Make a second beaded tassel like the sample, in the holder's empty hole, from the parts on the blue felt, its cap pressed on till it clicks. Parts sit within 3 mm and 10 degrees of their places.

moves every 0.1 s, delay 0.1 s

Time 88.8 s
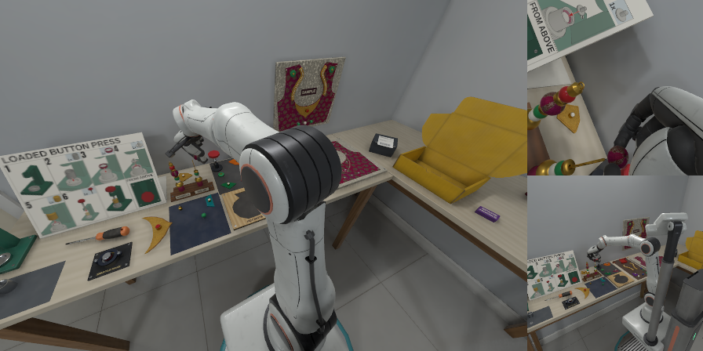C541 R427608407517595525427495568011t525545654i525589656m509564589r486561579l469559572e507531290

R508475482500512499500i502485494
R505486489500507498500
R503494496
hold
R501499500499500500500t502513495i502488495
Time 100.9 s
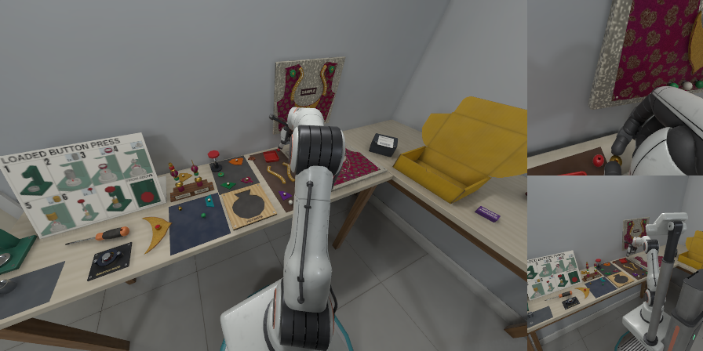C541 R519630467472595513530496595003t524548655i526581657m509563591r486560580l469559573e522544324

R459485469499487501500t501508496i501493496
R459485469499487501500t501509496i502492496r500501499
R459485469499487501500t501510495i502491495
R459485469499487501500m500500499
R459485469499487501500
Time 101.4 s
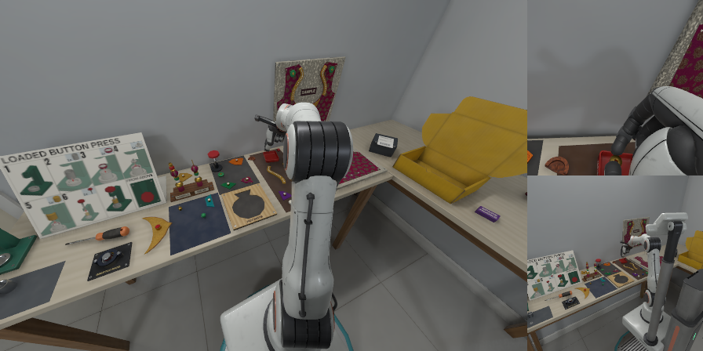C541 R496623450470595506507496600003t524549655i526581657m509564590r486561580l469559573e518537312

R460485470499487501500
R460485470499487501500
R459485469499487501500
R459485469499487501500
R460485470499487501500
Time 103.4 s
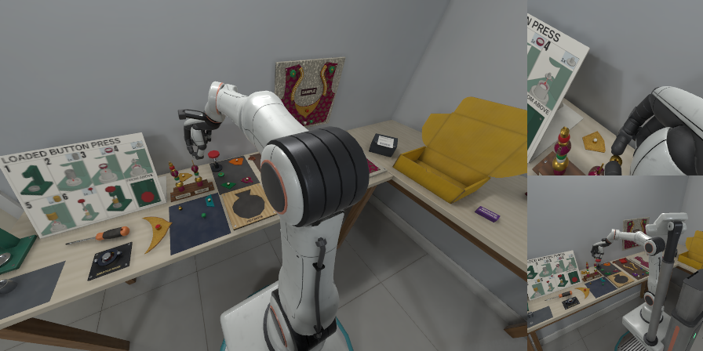C541 R427599398474595483438497578003t524549655i526581657m509564589r486561580l469559573e511531292

Rm500500501l501500500
R498502497r500500501
R493506492
R491510491
R495511494
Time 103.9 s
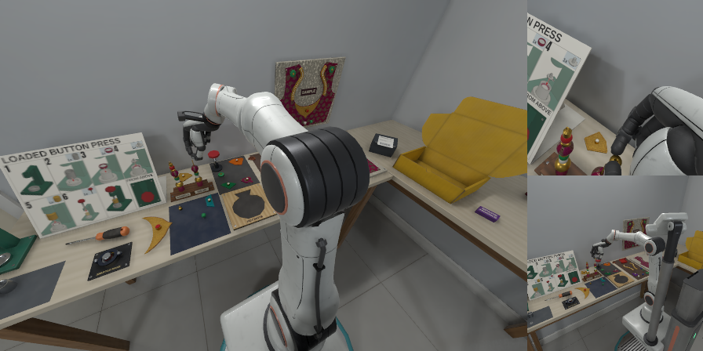C541 R425601397474595483438497578003t525549655i526581657m509564590r486561580l469559572e511531292

R500507498
R501503499
R501500500
R501499500
hold
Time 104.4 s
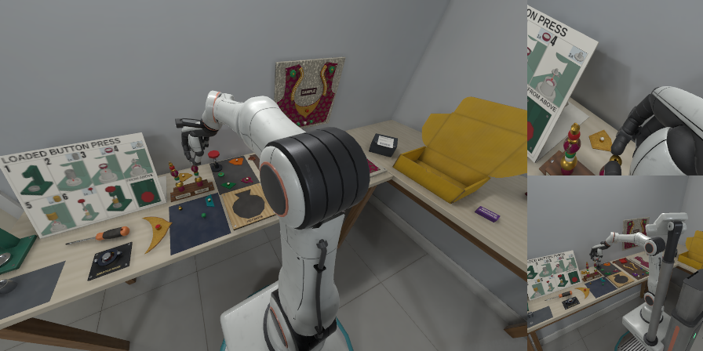C541 R424604396474595483438497578003t525549655i526581657m509564590r486561580l469559572e511531292

hold
hold
R502499500
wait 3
R501506499
R501512499
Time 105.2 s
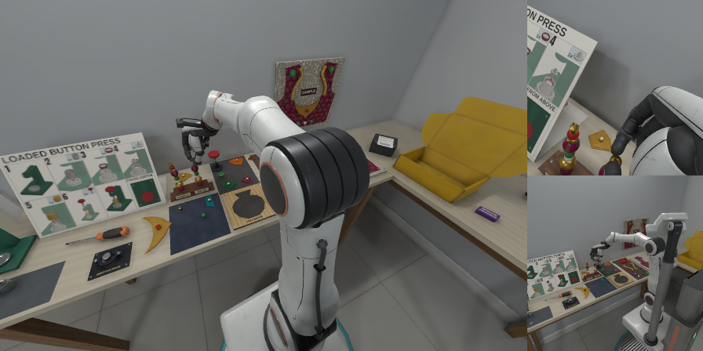C541 R424604396474595483438496578003t525549655i526581657m509564590r486561580l469559572e511531292

R501513499
R501510499t500504498i500497498l500500501
R501505500t500501499i500499499l500500501
Rt500499500i500501500l500500499
R501499499t500498500i500501500l500500499
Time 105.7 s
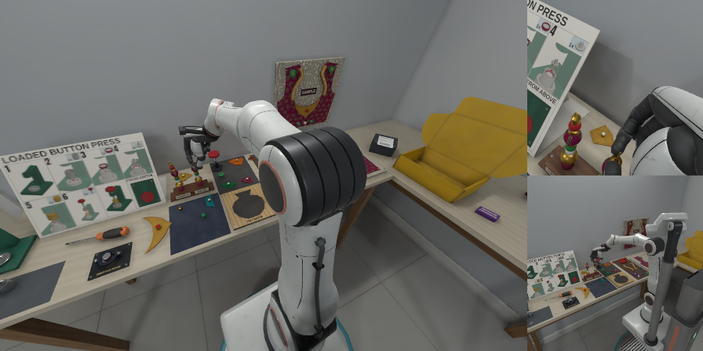C541 R424610396474595483438497578003t524548655i526581657m509564590r486561580l469559573e510531293

Rt500497500i500503500
Rt500494500i499508500m500498506r500499502l501498505
Rt500496500m500499508r500497508l501498504
Rm500500508r500498505l501497508
Rm499500508r500496506l501499505
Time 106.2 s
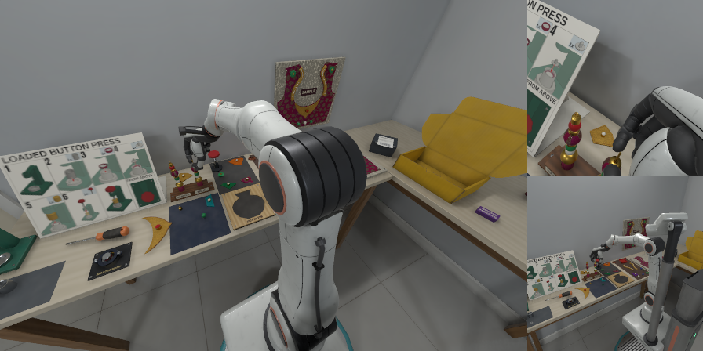C541 R424610396474595483438497578012t524543655i525589657m509563596r486559585l469557576e510531292

Ri500500499m499499507r500497505l500500505
Rt500501500m500500503l501500502
Rm500500503r500500503l501500502
Rr500501502l501500502
Rl500500502
Rr500501502l500499502
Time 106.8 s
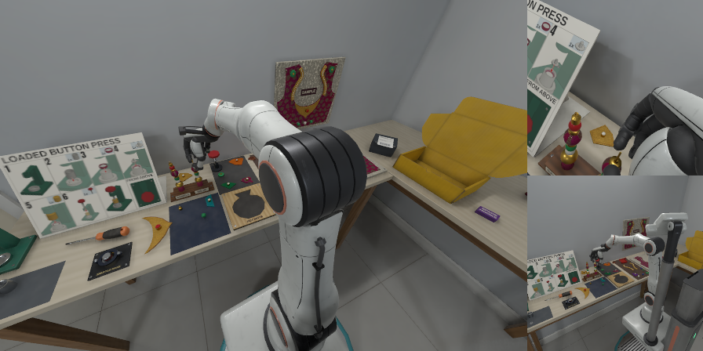C541 R424610396474595483438497578011t524544655i525590656m509562605r486556592l470556584e510531292

R501497499m500500501
R502485500
R505473503500502500500t500498500i499502500
R518478512500510500500
R532491522499518501500
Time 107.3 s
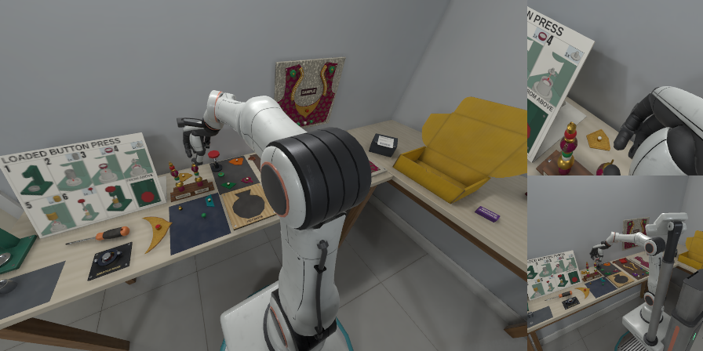C541 R428602398473595485443497582013t524542655i524591657m509562605r486557594l470555585e512531291

R540503528499523501500
R543510530500525501500
R543513530500525501500
R543513530500524501500
R542513529501524500500
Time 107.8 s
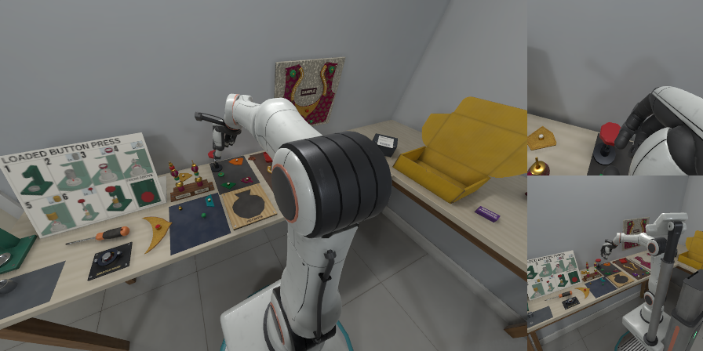C541 R449606415465594497484497599014t524542655i524592657m509562606r486557594l470555585e514531289

R541514529501525500500
R541514529501525500500
R541514529501524500500
R541514530501525500500
R540513529501525500500
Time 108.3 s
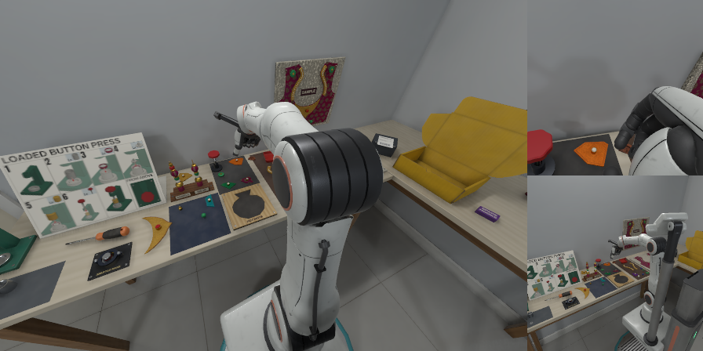C541 R471614432466593513530498595014t524542655i524592657m509562606r486557594l470555585e514531294

R541514530501525500500
R540513530501524499500
R540513530501525499500
R541513530501526500500
R540514529502525500500
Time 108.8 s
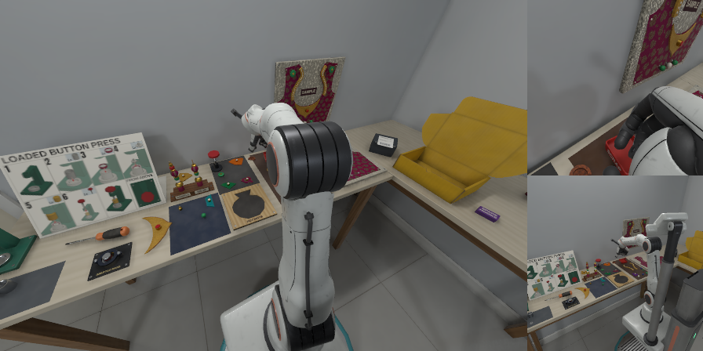C541 R494621449474592528569498572014t524542655i524592657m509562606r486557594l470555585e512535307

R539514530502524499500
R539513530502524499500
R539514530501525499500
R536518528501523499500
R531522524502520499500
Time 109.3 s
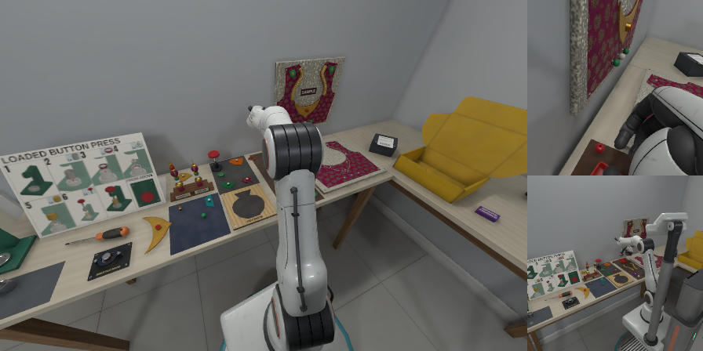C541 R516629466488592538594497535014t524542655i524592657m509562606r486557594l470555585e510546327

R519524514502513500500
R508521505501506500500
R502512501
R500504500
hold
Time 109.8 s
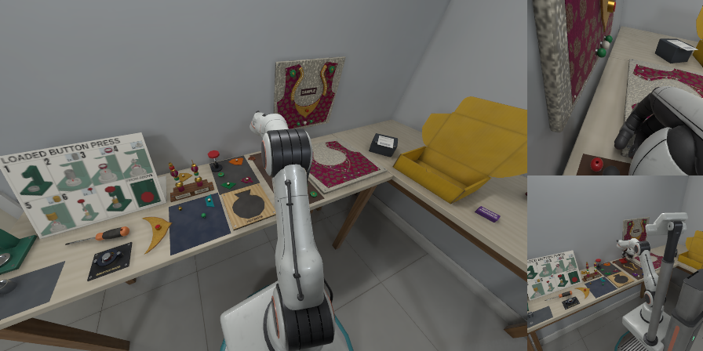C541 R521638470493591540597497523014t524542655i524592657m509562606r486557594l470555585e509552334

hold
hold
hold
R499499499
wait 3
R499504506500501500500
